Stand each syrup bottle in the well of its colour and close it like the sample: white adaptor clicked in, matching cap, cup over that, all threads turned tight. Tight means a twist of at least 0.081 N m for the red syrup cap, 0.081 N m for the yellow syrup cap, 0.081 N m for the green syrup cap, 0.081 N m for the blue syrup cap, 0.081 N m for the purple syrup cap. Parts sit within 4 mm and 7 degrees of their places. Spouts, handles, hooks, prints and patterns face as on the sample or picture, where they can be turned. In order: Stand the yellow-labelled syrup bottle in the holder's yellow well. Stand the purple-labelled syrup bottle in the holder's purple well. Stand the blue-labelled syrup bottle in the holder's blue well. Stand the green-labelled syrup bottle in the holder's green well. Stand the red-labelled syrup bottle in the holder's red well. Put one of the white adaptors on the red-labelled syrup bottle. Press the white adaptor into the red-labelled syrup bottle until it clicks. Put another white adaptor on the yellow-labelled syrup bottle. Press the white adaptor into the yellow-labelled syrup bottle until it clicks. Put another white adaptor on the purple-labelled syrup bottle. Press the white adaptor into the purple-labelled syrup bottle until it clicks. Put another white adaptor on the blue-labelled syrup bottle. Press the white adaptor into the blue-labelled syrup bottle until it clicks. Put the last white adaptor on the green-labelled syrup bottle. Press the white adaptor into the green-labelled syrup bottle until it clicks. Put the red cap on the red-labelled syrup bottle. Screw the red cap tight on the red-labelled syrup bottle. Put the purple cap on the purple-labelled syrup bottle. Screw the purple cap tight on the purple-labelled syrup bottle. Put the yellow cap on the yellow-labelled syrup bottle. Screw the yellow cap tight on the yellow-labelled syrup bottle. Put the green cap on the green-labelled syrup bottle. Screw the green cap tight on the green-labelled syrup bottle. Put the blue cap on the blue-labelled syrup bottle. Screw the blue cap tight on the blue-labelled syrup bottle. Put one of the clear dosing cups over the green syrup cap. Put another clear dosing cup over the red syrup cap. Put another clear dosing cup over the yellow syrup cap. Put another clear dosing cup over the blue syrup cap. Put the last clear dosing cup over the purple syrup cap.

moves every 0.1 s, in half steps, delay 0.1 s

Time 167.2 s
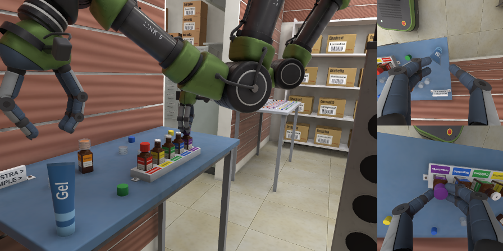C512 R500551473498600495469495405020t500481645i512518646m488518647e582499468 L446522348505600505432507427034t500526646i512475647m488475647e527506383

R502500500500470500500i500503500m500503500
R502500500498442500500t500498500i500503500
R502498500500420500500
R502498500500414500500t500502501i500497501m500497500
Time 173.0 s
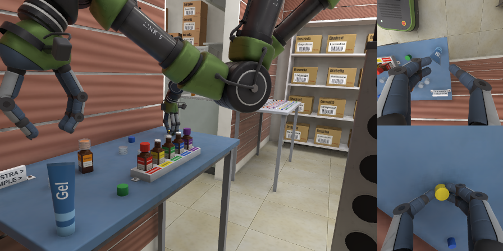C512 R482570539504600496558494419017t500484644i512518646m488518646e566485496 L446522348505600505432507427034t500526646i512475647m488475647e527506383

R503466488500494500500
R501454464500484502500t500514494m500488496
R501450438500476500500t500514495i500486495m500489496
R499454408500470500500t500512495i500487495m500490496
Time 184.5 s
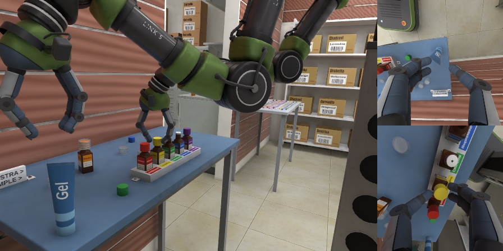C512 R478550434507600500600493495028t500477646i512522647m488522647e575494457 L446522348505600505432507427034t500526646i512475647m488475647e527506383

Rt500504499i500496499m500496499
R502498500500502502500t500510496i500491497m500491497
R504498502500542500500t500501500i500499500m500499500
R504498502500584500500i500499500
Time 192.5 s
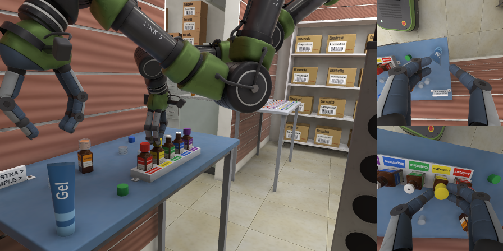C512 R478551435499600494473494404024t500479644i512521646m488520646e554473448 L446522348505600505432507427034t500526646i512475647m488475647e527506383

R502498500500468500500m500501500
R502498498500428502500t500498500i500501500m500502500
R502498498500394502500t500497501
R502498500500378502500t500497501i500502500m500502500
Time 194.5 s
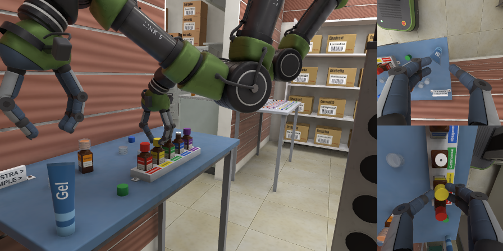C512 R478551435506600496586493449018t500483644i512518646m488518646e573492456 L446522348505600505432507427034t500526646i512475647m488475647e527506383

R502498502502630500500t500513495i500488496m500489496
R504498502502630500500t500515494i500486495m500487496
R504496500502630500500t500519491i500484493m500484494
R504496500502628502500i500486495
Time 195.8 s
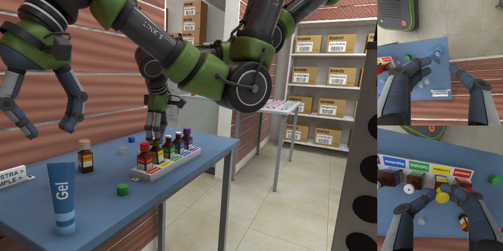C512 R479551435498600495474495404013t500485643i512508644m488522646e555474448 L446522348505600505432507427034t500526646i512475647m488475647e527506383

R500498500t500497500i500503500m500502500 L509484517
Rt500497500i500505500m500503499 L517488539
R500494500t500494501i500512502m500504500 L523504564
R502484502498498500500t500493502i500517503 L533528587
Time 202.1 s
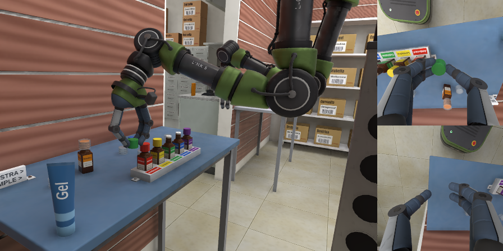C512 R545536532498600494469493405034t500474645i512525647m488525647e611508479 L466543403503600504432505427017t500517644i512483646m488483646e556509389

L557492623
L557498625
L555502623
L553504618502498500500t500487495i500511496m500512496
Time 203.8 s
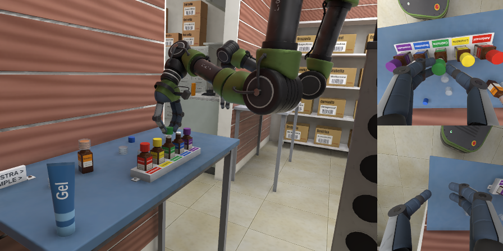C512 R545536532498600494469493405034t500474645i512525647m488525647e611508479 L486545447504600504433506426017t500517644i512483646m488483646e548509392

L502522498
L502520498500508500500t500488496i500510497m500511496
L500516500502546500500t500490497i500508498m500509497
L500508500502588500500t500491497i500507498m500508497
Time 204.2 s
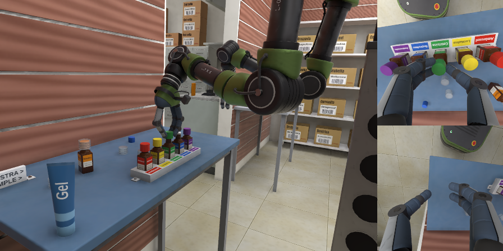C512 R545536532498600494469493405034t500474645i512525647m488525647e611508479 L486549447504600504432506426017t500517644i512483646m488483646e548509392

L500502500500622500500t500492498i500506498m500507498
L502500500500634502500t500494498m500506498
L502500502500638502500i500505498
L500500502502630502500t500495499i500504499m500505499
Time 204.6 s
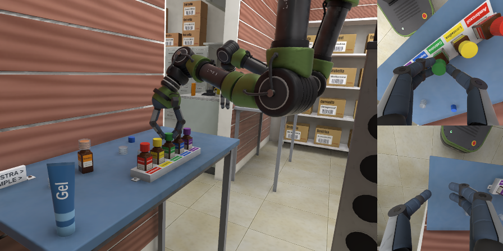C512 R545536532498600494469493405034t500474645i512525647m488525647e611508479 L486550447507600502405507468018t500518645i512483646m488483646e554509385

L500500502502592502500
L500500500502550502500
hold
L502500498502504500500t500496499i500503499m500504499
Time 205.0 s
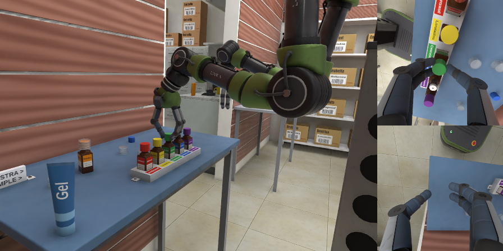C512 R545536532498600494469493405034t500474645i512525647m488525647e611508479 L485550448505600497407506537019t500518645i512483646m488483646e558508382

Lt500497499i500502499m500503499
Lt500498499m500502499
Lt500499500i500501500
L502500500500498500500t500499500m500501500
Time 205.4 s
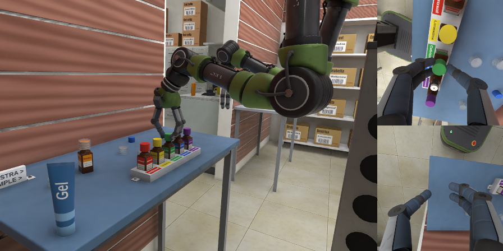C512 R545536532498600494469493405034t500474645i512525647m488525647e611508479 L485550448505600498408506539020t500519645i512483646m488482646e559508381

L502500498500490500500t500501500i500499500m500499500
L502500498500454500500t500502500i500498500m500498500
L502500496500414500500t500503500i500496500m500496500
L500498498500382500500t500504500i500495500m500496500
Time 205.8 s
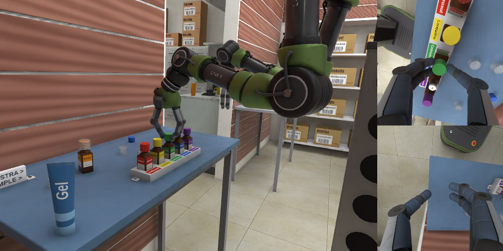C512 R545536532498600494469493405034t500474645i512525647m488525647e611508479 L486550447506600499403506525023t500521645i512481646m488481646e558508381

L500496498500368500500
L500496498500362500500i500498500m500498500
L502496498498370502500t500495500i500504500m500504500
L500496498498406502500t500492498i500506499m500506499
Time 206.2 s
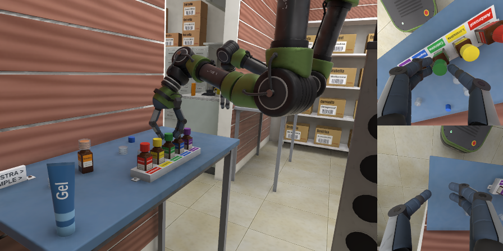C512 R545536533498600494469493405034t500474645i512525647m488525647e611508479 L486550447505600504413507450030t500524645i512477646m488478646e552509387

L500496498498450500500t500497500i500502500m500503500
Lt500494498i500504499m500504499
L502498500500504500500t500488495i500509497m500510497
L502500500500544500500t500482492i500513495m500514495
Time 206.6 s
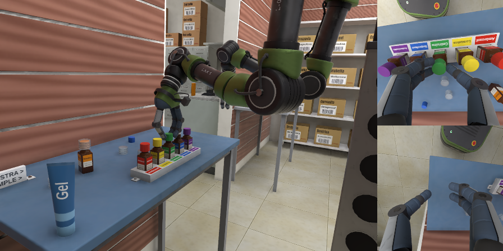C512 R545536532498600494469493405034t500474645i512525647m488525647e611508479 L485550447504600504433506426021t500519645i512481646m488481646e549509391

L502500500500588500500t500485493
L500498500500622500500t500485495i500513496
L500498502500634500500t500485494i500514495m500514495
L500498502502636502500t500484494
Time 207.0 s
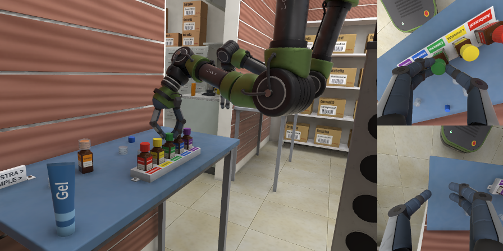C512 R545536532498600494469493405034t500474645i512525647m488525647e611508479 L486550447506600501406507468017t500517644i512482646m488482646e552509387

L500498502502630502500t500488495i500511496m500511496
L500498502502592502500t500496499i500504499m500503499
L500498500502550502500t500501500i500499500m500499500
Lt500502500i500498500m500498500
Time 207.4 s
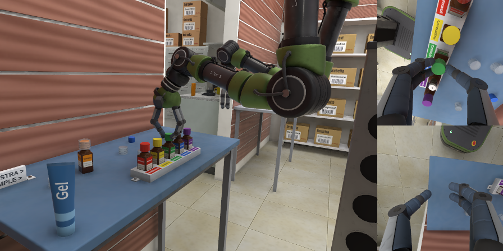C512 R545536532498600494469493405034t500474645i512525647m488525647e611508479 L485550447506600497406506534018t500518644i512482646m488482646e558508382

L502498498502498500500t500503500i500497500m500497500
L502498498502456500500
L502498496500412500500i500498500m500498500
L502498496500378500500
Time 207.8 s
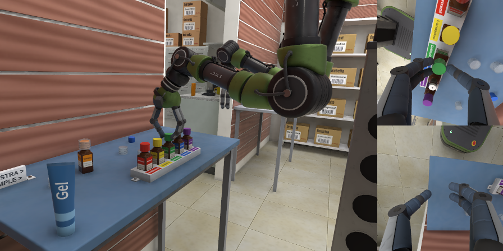C512 R545536532498600494469493405034t500474645i512525647m488525647e611508479 L485550447506600498405506532024t500520644i512479646m488480646e558508381

L500498498500366500500
L500498498500364500500
L502498498500370502500t500498501i500503500m500503500
L502498498498406502500t500499500i500502500m500502500
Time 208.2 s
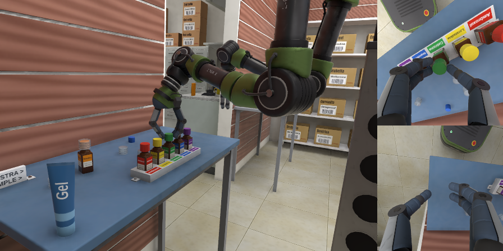C512 R545536533498600494469493405034t500474645i512525647m488525647e611508479 L486550447506600504413507450026t500521644i512478646m488479646e552509387

L502498498498450500500t500489496i500510497m500510497
Lt500478490i500518494m500518494
L500498500500504500500t500472485i500523490m500522490
L500498500500544500500t500476487m500518492
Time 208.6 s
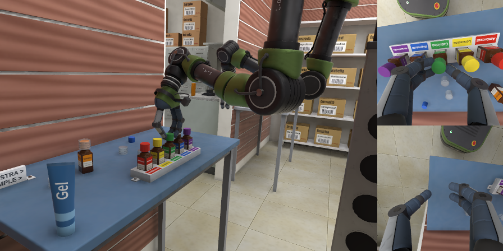C512 R545536532498600494469493405034t500474645i512525647m488525647e611508479 L486550447504600504433506426017t500516643i512481646m488485645e549509391

L500498500500588500500t500480491i500520492m500514494
L502500500500622500500t500486495i500517494m500509497
L502498500500634502500
L502498502502636502500t500484493i500518493m500511496
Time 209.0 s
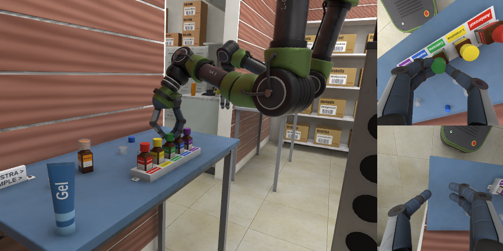C512 R545536532498600494469493405034t500474645i512525647m488525647e611508479 L486550447506600501405507468016t500516643i512481646m488485645e552509387

L500498502502628502500t500486495i500514495m500509497
L500498502502592502500t500495499i500505499m500503499
L500498500502550502500t500501500i500499500m500499500
Lt500502500i500498500m500498500
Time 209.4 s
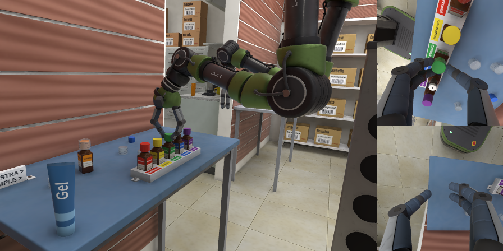C512 R545536532498600494469493405034t500474645i512525647m488525647e611508479 L485550447505600497406506535018t500517644i512480646m488485645e558508382

Lt500502500i500498500m500498500
hold
Li500499500
Lm500499500
L502498498500492500500
L502498498500456500500
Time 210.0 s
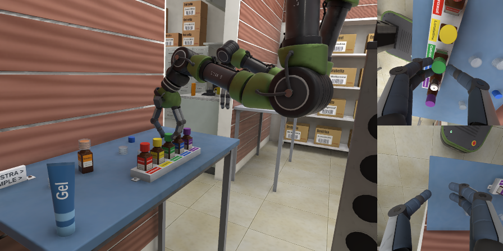C512 R545536532498600494469493405034t500474645i512525647m488525647e611508479 L485550448505600498408506538022t500519644i512478646m488483645e559508381

L502498498500412500500i500501500
L500500498500380500500
L500498498500366500500
L500498496500364500500
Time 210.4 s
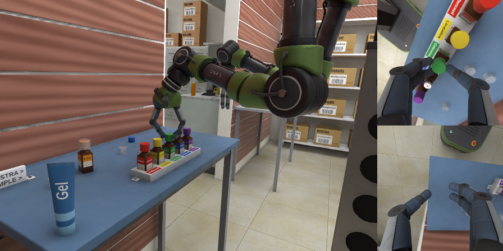C512 R545536532498600494469493405034t500474645i512525647m488525647e611508479 L486550447506600499401506508023t500520644i512478646m488482645e556508383

L502498498500370500500t500500502i500503501m500500502
L500498498498408502500t500497500i500504499m500502500
L500498498498450502500t500485495i500513496m500511497
L502498498498482500500t500477488i500519492m500518492
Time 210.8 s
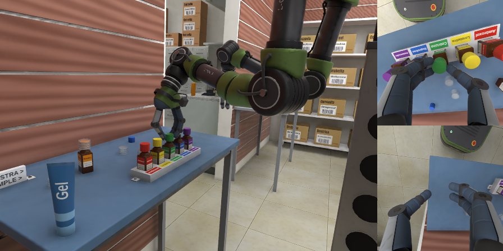C512 R545536533498600494469493405034t500474645i512525647m488525647e611508479 L486550447505600504424506436022t500520645i512479647m488482646e549509390

L502498498500502500500t500484493i500514495m500511496
L502498500500544498500t500487495m500509497
L500500500500590500500t500489497
L500500502500622500500t500490497i500513496m500508498
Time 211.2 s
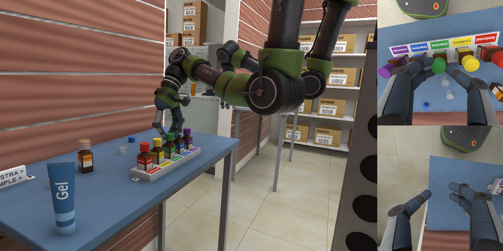C512 R545536532498600494469493405034t500474645i512525647m488525647e611508479 L486550447504600504428506430016t500516643i512481646m488485645e549509391

L502498502502634502500t500489496
L502498502502636500500t500487495
L500498500502630502500t500490497i500510497m500506498
L500498500502594502500t500497499i500503499m500502499
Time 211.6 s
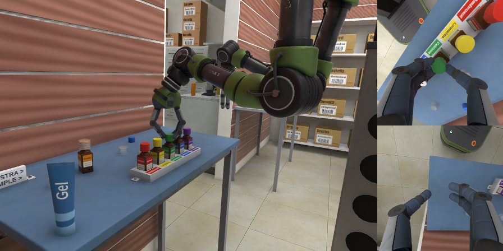C512 R545536532498600494469493405034t500474645i512525647m488525647e611508479 L486550447507600500400507498017t500517644i512481646m488485645e555508384

L500498500502550502500t500501500i500499500m500499500
L502498500502518502500t500502500i500498500m500498500
L502498500502498500500t500503500i500497500m500497500
L502500498500456500500t500503500m500497500
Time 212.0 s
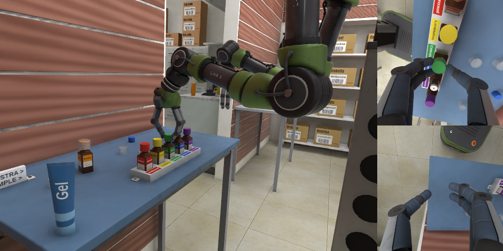C512 R545536532498600494469493405034t500474645i512525647m488525647e611508479 L485550448505600497408506538020t500519644i512479647m488484646e558508381

L502500496500412500500
L502500496500378500500
L500498498500366500500
L500498498500362500500
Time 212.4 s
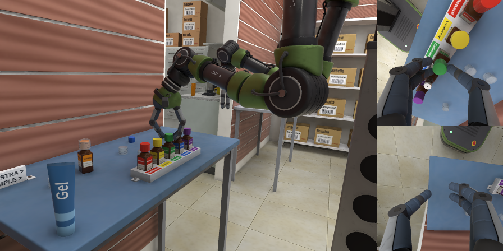C512 R545536532498600494469493405034t500474645i512525647m488525647e611508479 L486550447506600500400506499025t500522644i512477647m488481646e556508383

L500498498500370502500t500498501i500504500m500501501
L500498498498406502500t500497501i500505500
L500498498498450500500t500500501i500502500m500499501
L502498498t500493498i500506499m500506499
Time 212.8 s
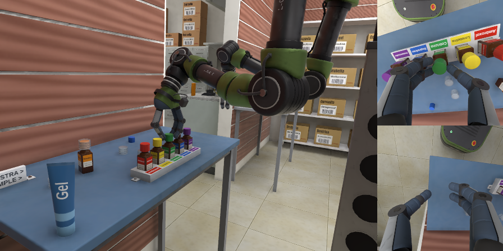C512 R545536533498600494469493405034t500474645i512525647m488525647e611508479 L486550447504600505428506431023t500521645i512479647m488481646e549509390

L502498498500504500500t500487494i500510496m500511496
L502498500500546500500t500488496i500510497
L502498502500590500500t500491497i500508497m500508497
L500498502500622500500t500493498m500507498
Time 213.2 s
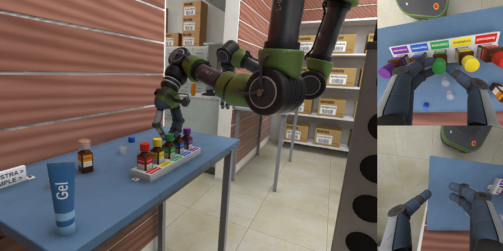C512 R545536532498600494469493405034t500474645i512525647m488525647e611508479 L486550447504600504428506431018t500518644i512482646m488484646e549509391

L502498500500632500500t500492498i500508498
L502498500502636502500t500491497
L500498502502628502500t500493498i500507498m500506498
L500498502504592502500t500497499i500502499m500502499
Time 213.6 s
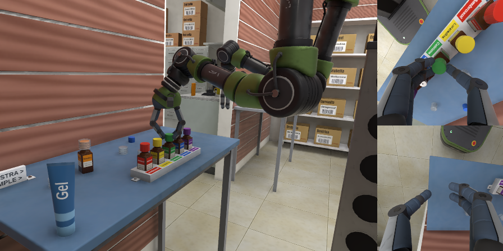C512 R545536532498600494469493405034t500474645i512525647m488525647e611508479 L486550447507600499400507498018t500518645i512482646m488484646e555508384

L500498500502550502500t500501500i500499500m500499500
Lt500502500i500498500m500498500
L502498498500498500500t500503500i500497500m500497500
L502498498502456500500t500503500i500497500m500497500
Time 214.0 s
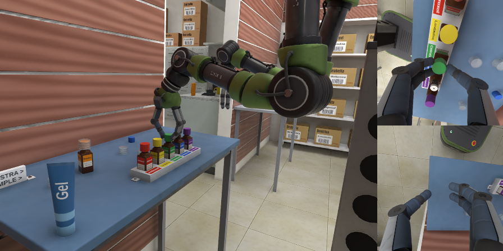C512 R545536532498600494469493405034t500474645i512525647m488525647e611508479 L486550447505600497408506538021t500520645i512480647m488483646e558508381

L502498498500412500500
L502500496500378500500
L500500498500366500500
L500498498500364500500
